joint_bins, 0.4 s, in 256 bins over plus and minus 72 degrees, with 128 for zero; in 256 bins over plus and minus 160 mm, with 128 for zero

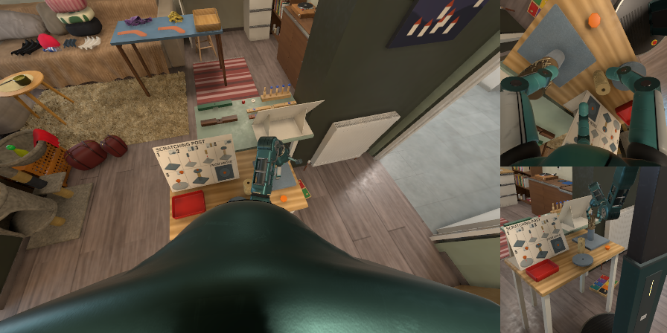R joints 13 17 98 -27 -85 -139, 492 -142 258, 0 1 -100, -53 85 1, 82, tips 0 -53 153, 42 24 152, -40 23 152. Torso joints 833. Base. Camera 96 -3 971, 50 -2 -87, -4 -100 0

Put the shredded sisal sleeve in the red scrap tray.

131 152 96 131 138 126 119 128 131 128 127 128 128 128 128 129 128 128 128 128
